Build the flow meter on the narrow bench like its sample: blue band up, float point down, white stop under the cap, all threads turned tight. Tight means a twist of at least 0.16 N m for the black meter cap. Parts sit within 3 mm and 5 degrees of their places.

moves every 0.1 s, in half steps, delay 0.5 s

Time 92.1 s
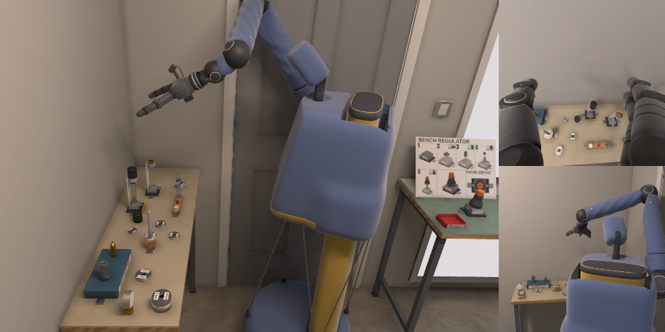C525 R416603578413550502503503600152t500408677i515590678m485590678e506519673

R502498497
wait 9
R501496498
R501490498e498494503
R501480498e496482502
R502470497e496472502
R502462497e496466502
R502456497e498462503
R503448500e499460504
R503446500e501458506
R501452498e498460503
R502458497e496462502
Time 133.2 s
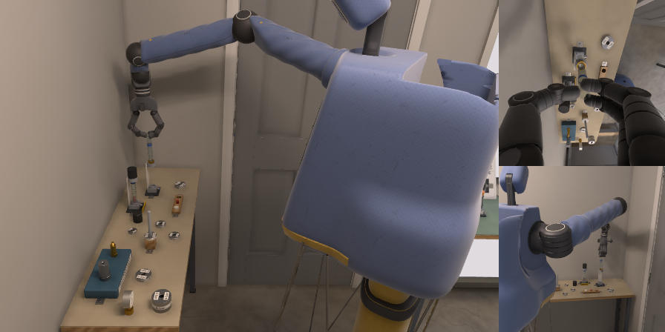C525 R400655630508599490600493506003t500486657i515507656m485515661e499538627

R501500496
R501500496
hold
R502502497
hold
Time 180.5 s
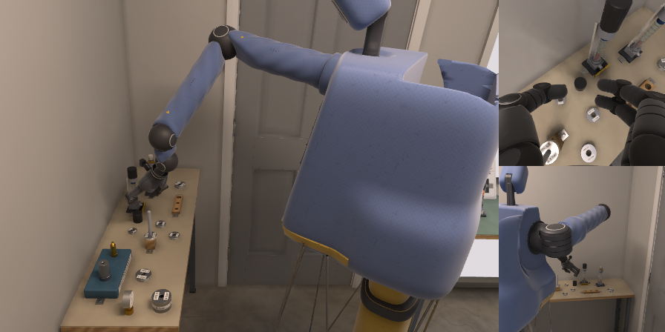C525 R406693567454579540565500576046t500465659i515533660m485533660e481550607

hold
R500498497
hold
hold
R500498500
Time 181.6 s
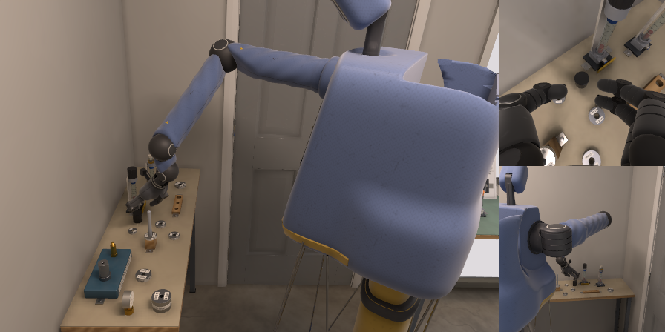C525 R406701567453579539565500576046t500465659i515533660m485533660e481562609

R480544513e509554512
R482544514e517568521
R483542515e515558519
R483536515
R484532511
R489524504
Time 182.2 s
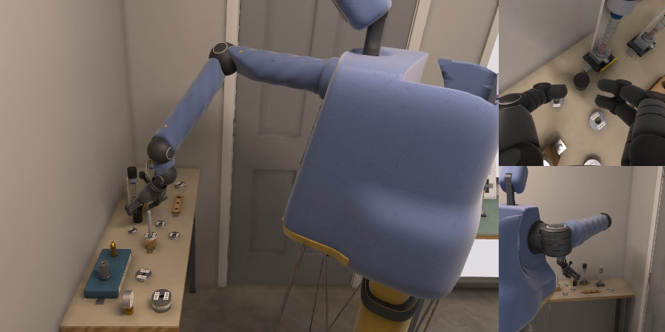C525 R403707569454579540565500576046t500465659i515533660m485533660e481569610

R495514504
R499506502
R500500500
hold
Rt500502500i500496500m500496500
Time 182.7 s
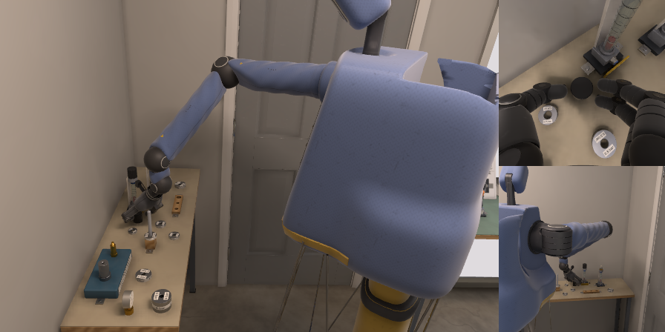C525 R398718574454579540565500576046t500465659i515533660m485533660e483580611

Rt500503500i500495500m500495500
Ri500495500
Rt500506500i500495500m500495500
Ri500495500m500495500
Rt500504500i500495500m500495500
Rt500503500i500495500m500495500
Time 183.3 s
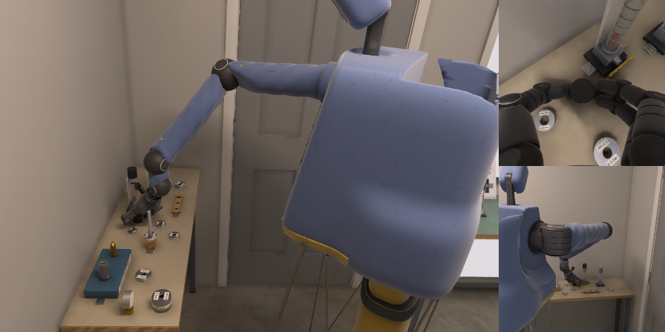C525 R398720574453579539565500576045t500466659i515533660m485533660e483580612

Rt500499499i500499500m500499500
Rt500503498i500498499m500498499
Rt500506496i500495497m500495497
Rt500508496i500494497
Rt500509497i500493497m500493497
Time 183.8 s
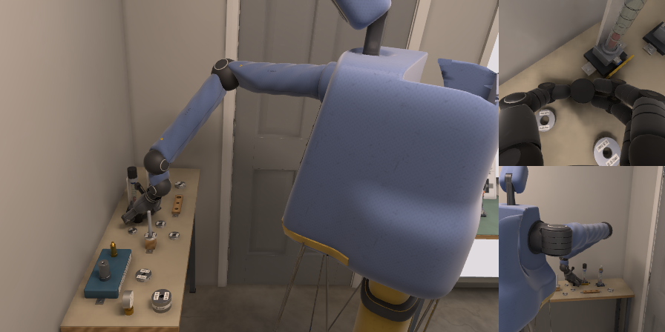C525 R398720574453579539565500576031t500472659i515525660m485525660e483580612

Ri500493498
Rm500492497
Rt500507498
R501494498
R501478498
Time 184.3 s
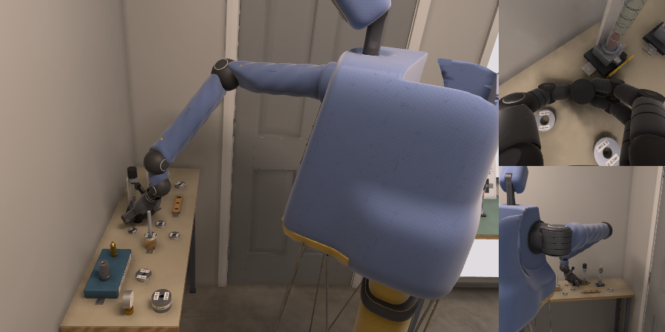C525 R398720574453579539565500576028t500473657i515523659m485524660e483580612

R501456498
R502428501
R502408507
R507398520
R514402534
R516410548501496498500
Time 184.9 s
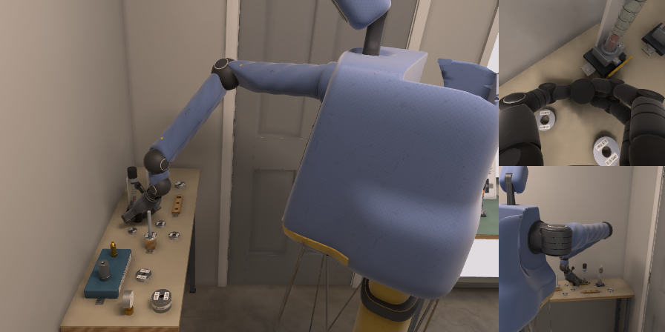C525 R398717575453579539565500576028t500473658i515523660m485524660e484577613

R521422564501490498500e560432563
R526434575500488497500e574444574
R530444583498488499500e586458581
R530456589498486499500e592468581
R531464592498486499500e599474578
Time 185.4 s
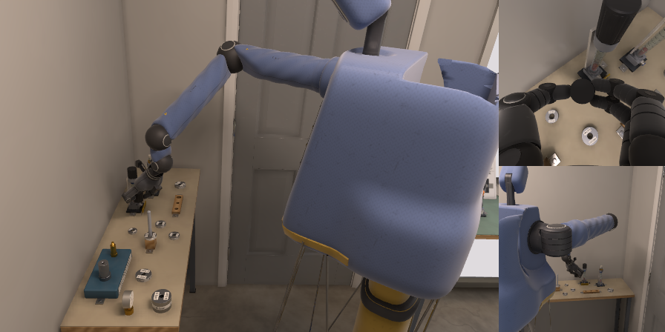C525 R400693580453579539564500577028t500473658i515523660m485524660e491559623

R530466589498488499500e599478571
R531468582498488499500
R525472569498488499500e586502556
R520478556498490499500e583526553
R514484538e561530539
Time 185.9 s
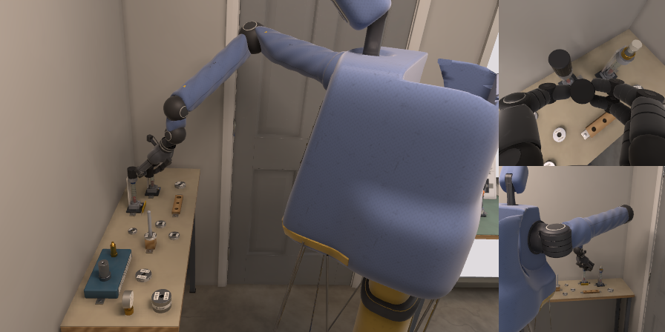C525 R407678603449580533554500584028t500473658i515523660m485524660e514546643

R509490524500498500500
R503492510
hold
hold
hold
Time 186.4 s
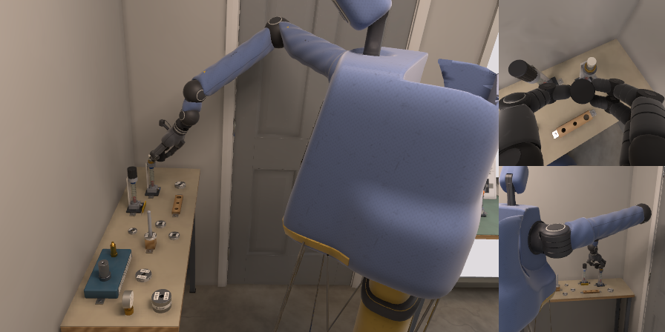C525 R414672621447581527546500589028t500473658i515523660m485524660e534545655

hold
hold
hold
hold
R502496494
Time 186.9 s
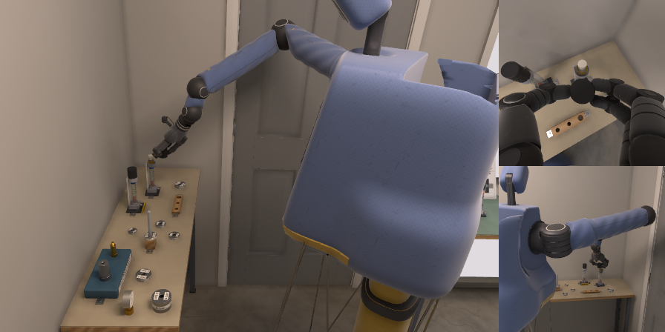C525 R415670624447581527545500589028t500473658i515523660m485524660e538547657

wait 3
R486498505
R470498513
R455498519
R446500521
R445502523
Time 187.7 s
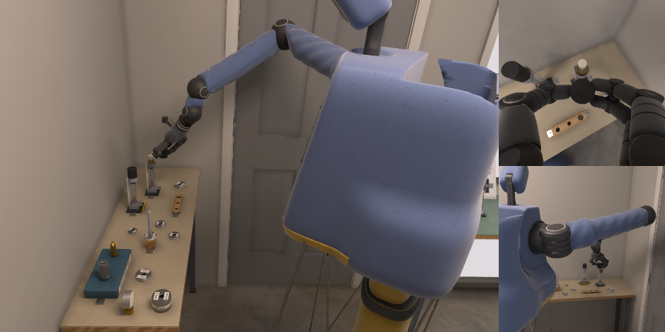C525 R415670624447581527545500589028t500473658i515523660m485524660e538547657

R453504519
R474516511t500507498i500493497m500491496
R492530501
R501528496
R501518496
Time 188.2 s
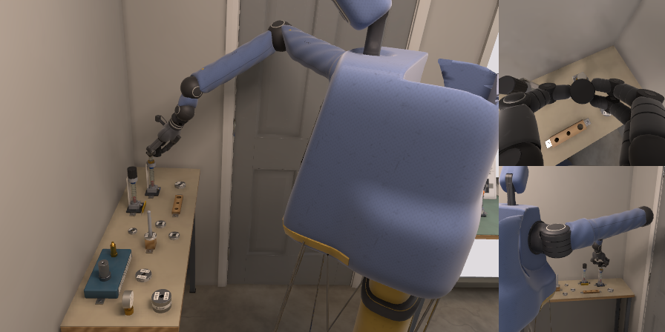C525 R406671629448581527546500589028t500473658i515523660m485524660e533548655

R502508497e494508498
hold
hold
hold
R501498498
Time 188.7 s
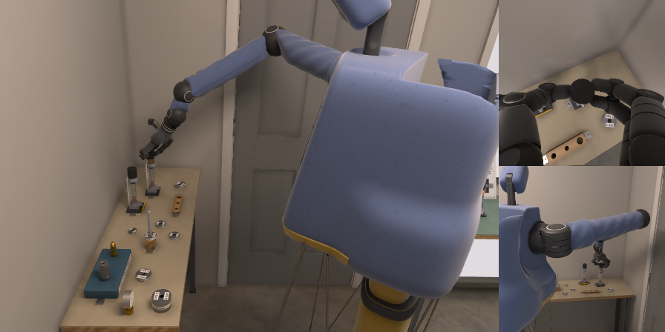C525 R399677632447581527545500589028t500473658i515523660m485524660e529554653

R501502498
R500504497
R501506496
R501506496
R501510496
